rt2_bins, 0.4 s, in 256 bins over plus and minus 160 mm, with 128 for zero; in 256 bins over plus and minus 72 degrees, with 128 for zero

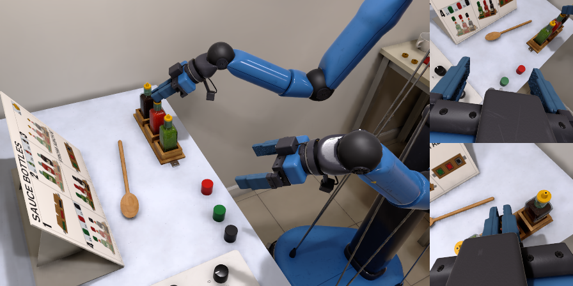R 644 -456 157, 71 -33 -62, -42 -91 0, 8. L 613 -17 273, 51 -65 -57, -79 -62 0, 94. Base. Camera 998 424 876, -40 -61 -69, -88 48 8

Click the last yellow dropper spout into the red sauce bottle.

0 128 128 122 128 128 128 254 128 128 128 128 128 128 0 128 128 128
